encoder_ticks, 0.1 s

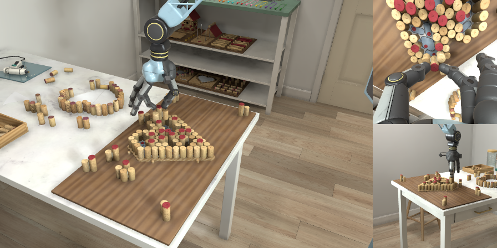R joints 48 66 25 80 -34 41 -34, 725 -415 119, 3 1 -100, 92 39 3, 17, tips 0 -21 176, 30 97 176, 0 19 178, -30 95 176. Torso joints 652. Camera 534 640 722, 7 -84 -54, -99 -10 2
2596,2796,2337,2956,1662,2515,1666,17,0,-21,176,30,97,176,0,19,178,-30,95,176,652

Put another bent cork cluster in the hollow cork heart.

2593,2810,2333,2948,1658,2508,1661,2,0,-16,174,30,98,176,0,10,175,-30,95,176,652
